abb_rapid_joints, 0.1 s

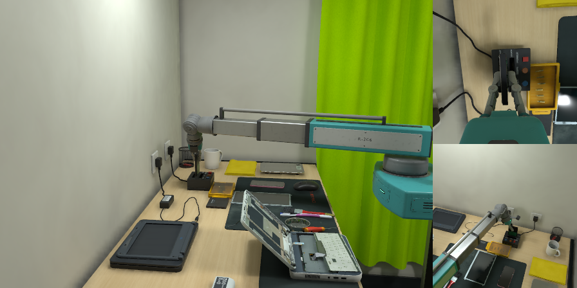R joints 15 164 168 -27 -83 76, 834 -307 133, 0 -47 -88, -100 0 0, 9. Torso joints 555. Camera 519 1437 602, 13 -97 -22, -99 -13 0
MoveAbsJ [15.3,164.3,168.0,-27.4,-82.7,76.1], vmax, fine, tool0;
g_MoveTo 8.7;
Set_torso [554.8];

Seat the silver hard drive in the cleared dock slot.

MoveAbsJ [15.6,156.5,160.2,-27.3,-82.6,75.9], vmax, fine, tool0;
g_MoveTo 0.0;
